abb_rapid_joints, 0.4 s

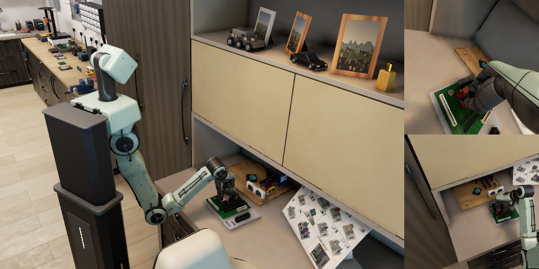R joints 41 9 123 26 -102 -33, 489 -222 87, 0 0 -100, 100 7 0, 8, tips 18 36 149, 21 73 150, 8 54 84, -13 51 75. Torso joints 552. Base. Camera -702 -895 1148, 73 49 -47, 56 -83 1
MoveAbsJ [41.0,8.7,122.5,25.9,-102.1,-33.0], vmax, fine, tool0;
g_MoveTo 8.3;
Set_thumb [17.9,36.0,148.6];
Set_index [21.1,72.7,149.7];
Set_middle [8.4,54.1,84.1];
Set_ring [-13.3,50.8,75.3];
Set_torso [552.0];
Set_base [0.0,0.0,0.0];

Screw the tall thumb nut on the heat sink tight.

MoveAbsJ [41.0,8.7,122.7,25.7,-102.3,-32.9], vmax, fine, tool0;
g_MoveTo 12.8;
Set_thumb [10.7,33.9,148.2];
Set_index [28.9,75.4,149.8];
Set_middle [8.4,54.1,83.3];
Set_ring [-13.3,50.7,75.4];
